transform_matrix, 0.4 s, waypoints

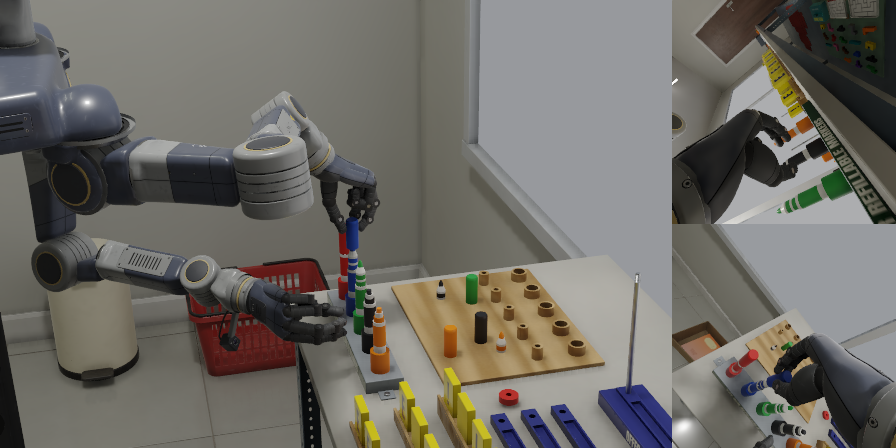R 493 -161 179, 4 -4 -100, 99 11 3, 10, tips 16 33 124, 24 54 125, 5 61 125, -10 42 56, -22 42 51. L 413 -269 73, 94 -35 -6, 35 94 0, 33, tips 15 -23 125, 24 -71 126, 7 -70 125, -10 -40 66, -21 -39 60. Base. Camera -190 -1640 905, 37 83 -41, 91 -42 -4
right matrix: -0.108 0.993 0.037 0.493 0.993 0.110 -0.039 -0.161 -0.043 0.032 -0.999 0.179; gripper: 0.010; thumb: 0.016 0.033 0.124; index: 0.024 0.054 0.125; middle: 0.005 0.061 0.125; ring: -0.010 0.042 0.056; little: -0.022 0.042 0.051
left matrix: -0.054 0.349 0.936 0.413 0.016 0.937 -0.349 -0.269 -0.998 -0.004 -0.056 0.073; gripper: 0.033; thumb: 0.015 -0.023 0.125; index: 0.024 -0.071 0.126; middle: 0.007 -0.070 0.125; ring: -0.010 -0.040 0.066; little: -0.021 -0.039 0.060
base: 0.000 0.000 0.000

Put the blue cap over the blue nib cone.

right matrix: -0.109 0.993 0.043 0.492 0.993 0.111 -0.046 -0.160 -0.051 0.038 -0.998 0.149; gripper: 0.000; thumb: 0.015 0.046 0.120; index: 0.023 0.050 0.123; middle: 0.006 0.051 0.121; ring: -0.011 0.043 0.055; little: -0.021 0.042 0.051
left matrix: -0.054 0.349 0.936 0.413 0.016 0.937 -0.349 -0.269 -0.998 -0.004 -0.056 0.072; index: 0.024 -0.070 0.126
